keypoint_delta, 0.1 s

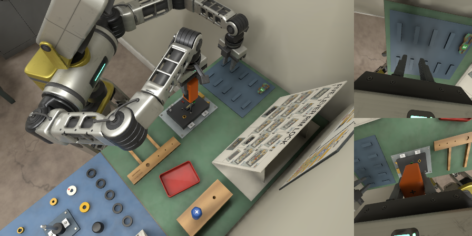R 3 684 488, 1 100 0, -74 0 -67, 42. L 173 815 692, -1 100 1, 62 2 -78, 32. Base. Camera 896, -5 88 47, 100 6 0

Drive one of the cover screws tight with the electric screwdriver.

R500505500493499493508499506 L500500500 B500500500
